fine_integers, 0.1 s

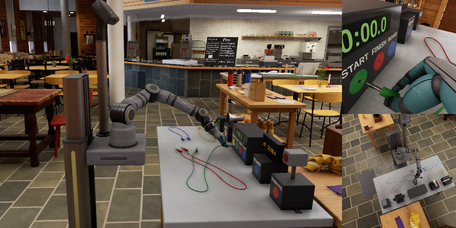R 611 67 50, 58 1 -81, 1 -100 0, 4, tips 15 27 104, 13 49 105, 6 38 53. Base. Camera 207 -1450 588, 6 97 -23, 100 -6 2
61090,6680,5008,-29835,-193,-9594,371,1466,2705,10422,1321,4888,10539,570,3782,5258,0,0,0

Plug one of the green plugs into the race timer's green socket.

62092,6775,4850,-29621,-416,-10054,0,1521,3510,10160,1421,3998,10234,569,3761,5303,1,-5,-3
